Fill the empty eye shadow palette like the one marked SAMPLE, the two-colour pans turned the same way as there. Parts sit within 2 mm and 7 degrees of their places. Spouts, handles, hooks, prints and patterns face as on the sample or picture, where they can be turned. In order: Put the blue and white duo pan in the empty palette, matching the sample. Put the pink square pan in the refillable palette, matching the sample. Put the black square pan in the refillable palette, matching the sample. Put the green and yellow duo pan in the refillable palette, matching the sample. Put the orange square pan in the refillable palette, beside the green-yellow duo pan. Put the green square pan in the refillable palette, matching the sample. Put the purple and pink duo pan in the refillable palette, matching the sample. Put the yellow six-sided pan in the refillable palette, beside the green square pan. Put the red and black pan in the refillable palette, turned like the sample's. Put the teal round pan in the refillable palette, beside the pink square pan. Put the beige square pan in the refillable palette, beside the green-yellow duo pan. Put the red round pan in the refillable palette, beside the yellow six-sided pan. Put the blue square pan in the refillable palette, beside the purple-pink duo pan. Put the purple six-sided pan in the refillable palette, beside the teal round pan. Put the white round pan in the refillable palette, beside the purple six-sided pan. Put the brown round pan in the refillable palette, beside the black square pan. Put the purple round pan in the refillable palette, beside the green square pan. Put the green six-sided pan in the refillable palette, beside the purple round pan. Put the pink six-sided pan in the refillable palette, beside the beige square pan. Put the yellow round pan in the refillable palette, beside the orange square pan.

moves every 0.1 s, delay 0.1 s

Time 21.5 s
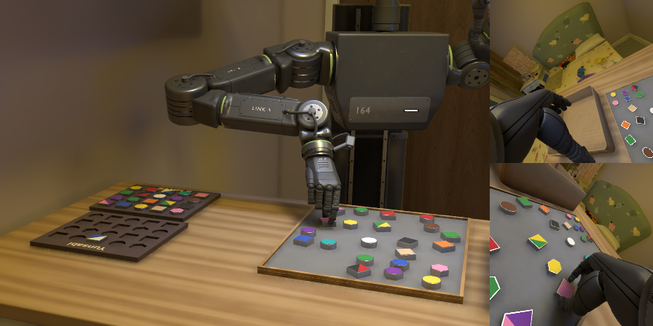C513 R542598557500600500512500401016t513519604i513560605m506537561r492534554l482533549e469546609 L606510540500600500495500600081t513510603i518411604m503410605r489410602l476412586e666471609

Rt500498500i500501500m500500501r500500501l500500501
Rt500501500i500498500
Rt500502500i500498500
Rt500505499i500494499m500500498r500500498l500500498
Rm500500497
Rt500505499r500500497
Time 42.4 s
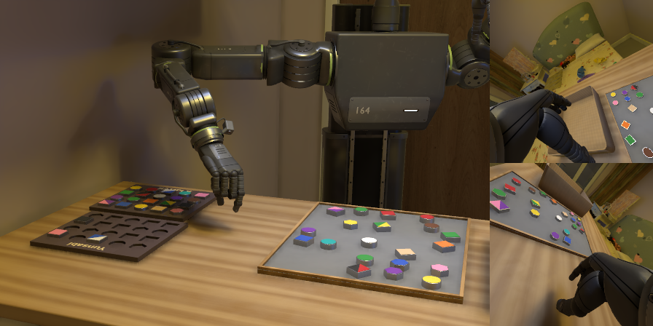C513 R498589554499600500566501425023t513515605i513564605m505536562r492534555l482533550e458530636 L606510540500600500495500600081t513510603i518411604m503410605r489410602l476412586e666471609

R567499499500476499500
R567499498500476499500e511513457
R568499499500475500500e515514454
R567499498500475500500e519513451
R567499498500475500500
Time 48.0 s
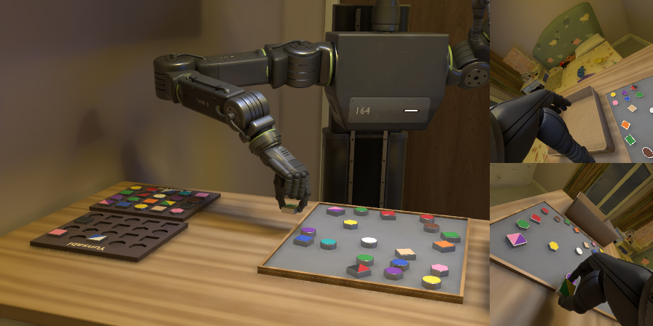C513 R518589552500600500579500439014t512521605i513558605m505537556r491534550l482534545e460534626 L606510540500600500495500600081t513510603i518411604m503410605r489410602l476412586e666471609

R439499503500525500500
R439500503500524501500
R439499502500524501500
R439499502500525501500t501507498i500494499r500501499
R439499502500525500500
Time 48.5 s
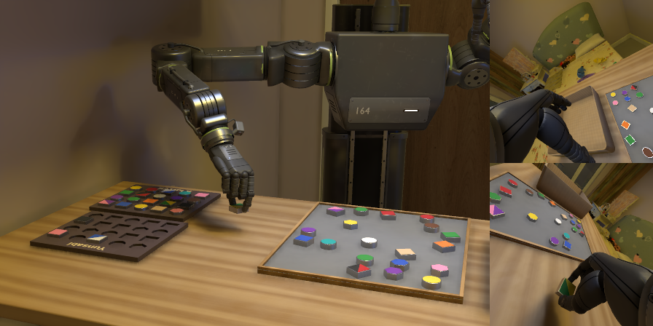C513 R493590552500600500554500416014t513521605i513558605m505537556r491534550l482534545e457529640 L606510540500600500495500600081t513510603i518411604m503410605r489410602l476412586e666471609

R438499502500525500500
R439499502500525501500
R439499503500525501500
R439499503500525501500
R439499502500525501500
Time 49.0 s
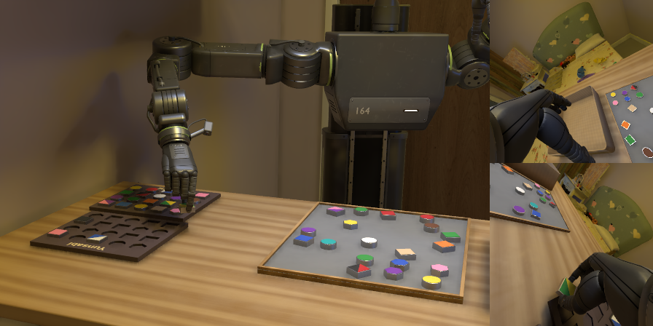C513 R468590553501600500521500402014t513522604i512558605m505537556r491535549l482534545e457526647 L606510540500600500495500600081t513510603i518411604m503410605r489410602l476412586e666471609

R439499502500525501500
R439499502500525501500
R441499502500525501500
R444499502500524501500
R452503502500523501500
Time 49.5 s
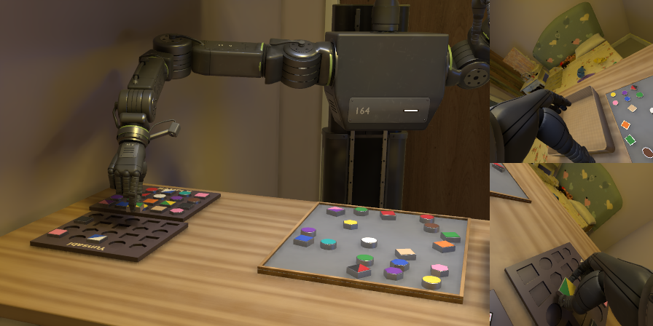C513 R443590554501600500486501401014t513522604i512558605m505537556r491535549l482534545e457525647 L606510540500600500495500600081t513510603i518411604m503410605r489410602l476412586e666471609

R461507502499521501500
R473509501499517501500
R483509501499512501500
R492508501500507501500
R497506501
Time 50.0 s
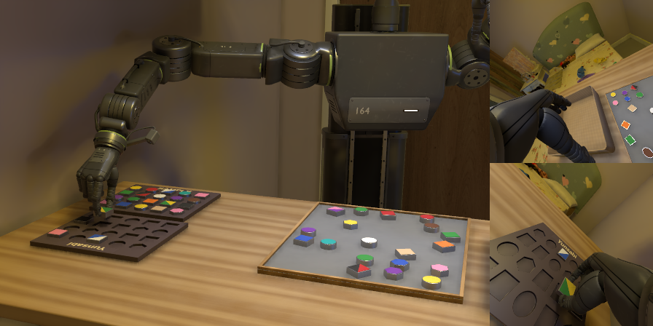C513 R432593554500600500465500407014t513522604i512558605m505537556r491535549l482534545e457526645 L606510540500600500495500600081t513510603i518411604m503410605r489410602l476412586e666471609

R500504501
hold
R501501501
hold
hold
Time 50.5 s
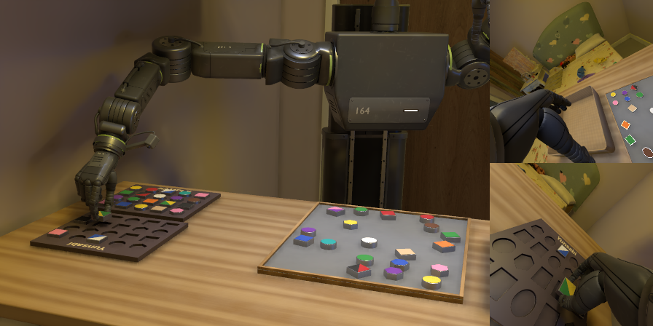C513 R431595554500600500463500407014t513522604i512558605m505537556r491535549l482534545e457526644 L606510540500600500495500600081t513510603i518411604m503410605r489410602l476412586e666471609

hold
R501502501500498500500
R500504501500496500500
R500506501500496500500
R501506501
R501505501
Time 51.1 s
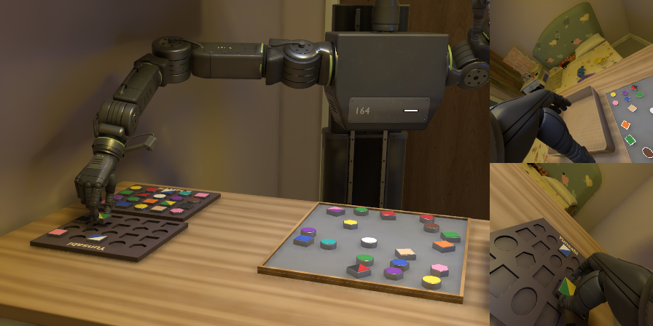C513 R431597554500600500467500406014t513522604i512558605m505537556r491535549l482534545e457527644 L606510540500600500495500600081t513510603i518411604m503410605r489410602l476412586e666471609

hold
Rt499506499i501492499
hold
hold
hold
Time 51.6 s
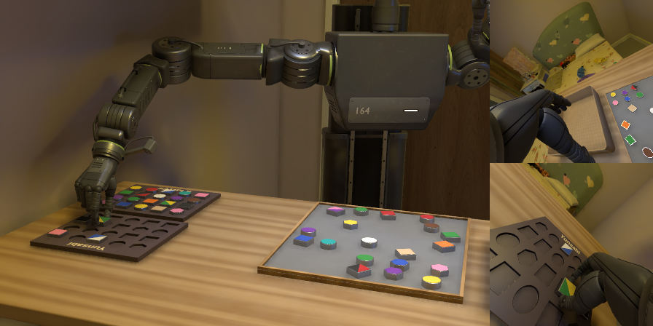C513 R431597554500600500467500406014t512521604i512558606m505537556r491535549l482534545e457527644 L606510540500600500495500600081t513510603i518411604m503410605r489410602l476412586e666471609

Rt500505499i501495499
R501500501t500502500i500498500
Rt500499500i500501500
Rt500499500i500502500
Rt500498500i500502500
Rt500498500i500503500
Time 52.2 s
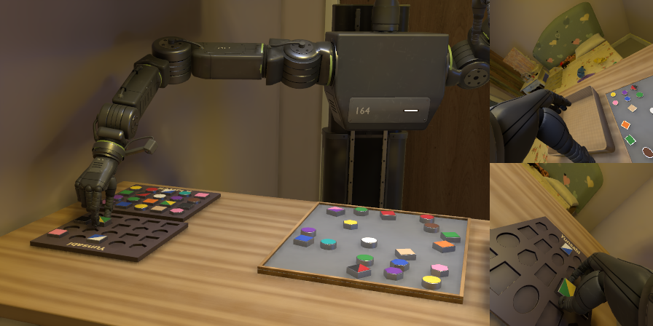C513 R431598554500600500467500406016t512519605i512559606m505537556r491535549l482534545e457527644 L606510540500600500495500600081t513510603i518411604m503410605r489410602l476412586e666471609

Rt500496500i500505500
Rt500497500i500506500
Rt500499500i500507500
hold
Ri499505500
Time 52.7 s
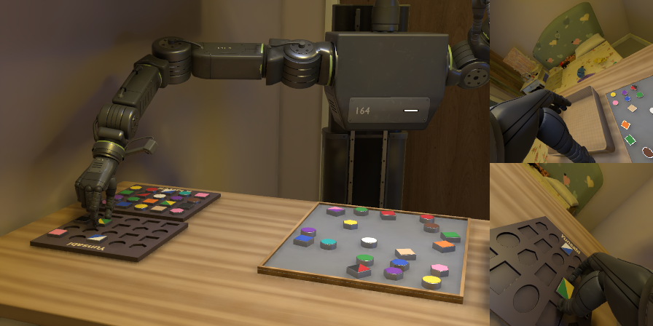C513 R431598554500600500467500406022t512516605i513563605m505537556r491535549l482534545e457527643 L606510540500600500495500600081t513510603i518411604m503410605r489410602l476412586e666471609

R501497501i500502500m500500501r500500501l500500501
R501494501i500499500
R501489501i500497500m500500502r500500501
R502485501t501498500i500498500m500499503r500500502l501499502
R506482500500498500500m500499504r500500502l501499502
